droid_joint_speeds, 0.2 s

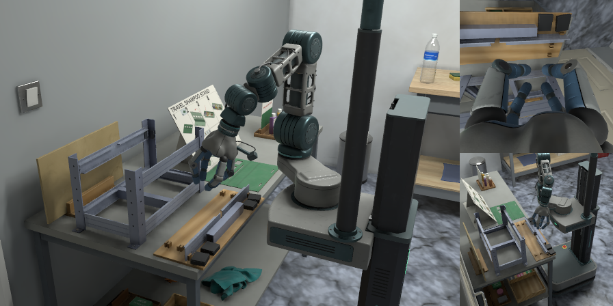R joints 46 -121 -8 130 20 41 14, 351 171 199, 32 19 -93, 64 68 36, 36, tips 0 -28 157, 28 0 158, 0 27 157, -28 0 157. Torso joints 583. Base. Camera -225 1274 791, 38 -84 -38, -91 -42 1

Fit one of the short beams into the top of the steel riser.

[0.00, -0.02, -0.01, 0.00, 0.02, 0.01, 0.01, 0.78, 0.000, 0.000, 0.000, 0.000, 0.000, 0.000, 0.000, 0.000, 0.000, 0.000, 0.000, 0.000, 0.000, 0.156, 0.000, 0.00]
